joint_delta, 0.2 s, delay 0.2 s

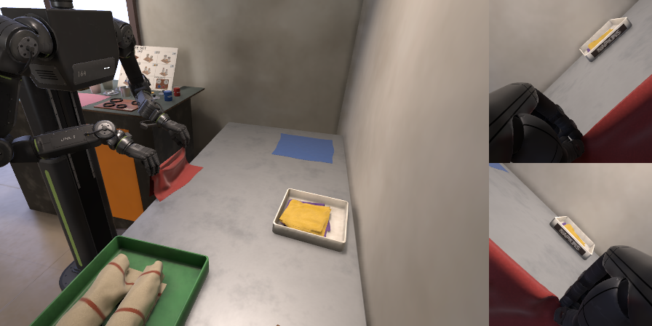R joints -20 22 -39 124 -39 -55 54, 356 -85 895, 34 2 -94, 94 5 34, 0, tips 13 33 103, 14 46 105, 3 43 105, -11 38 102, -23 40 92. L joints -17 37 -41 127 -36 -56 65, 355 134 895, 35 -2 -94, -94 5 -35, 0, tips 13 -38 102, 16 -48 105, 3 -46 104, -11 -42 102, -23 -44 92. Torso joints 852. Base. Camera 858 -811 1383, -21 85 -48, 97 25 3

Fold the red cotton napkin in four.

R483478516410382606602500t502518492i502486494m501495497r500501500l500501500 L482467508406370592597500t502484492i500513495m500503498r500500500
